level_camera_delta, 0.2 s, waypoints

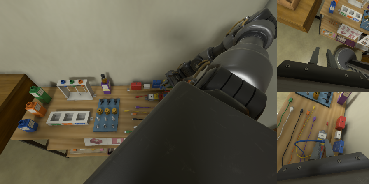R 167 649 532, -58 81 3, -43 -34 84, 16. L -658 456 -200, -9 87 49, 98 0 19, 25. Base. Head -48 53. Camera 813, 0 80 60, 100 0 0

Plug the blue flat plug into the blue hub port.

R559578513461551489484 L500500500500500500500 B500500500 E500500
